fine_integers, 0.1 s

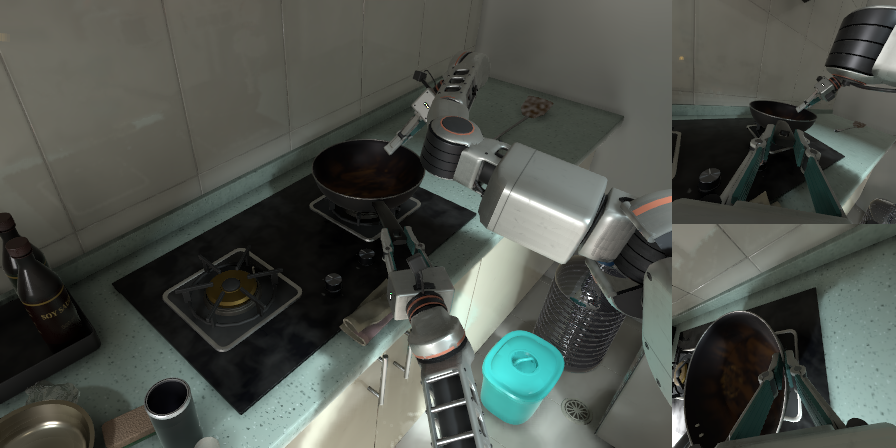R 454 -852 112, 61 -6 -79, -54 -76 -37, 6. L 496 -451 141, 11 -99 -2, -99 -11 0, 32. Camera 637 269 743, -3 -79 -62, -100 3 0
45362,-85176,11230,-26296,10020,-9345,643,49573,-45114,14053,13044,-11663,12858,3234

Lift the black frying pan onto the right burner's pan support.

45263,-85075,10630,-26152,10040,-9431,37,49572,-45116,13353,13001,-11693,12849,1
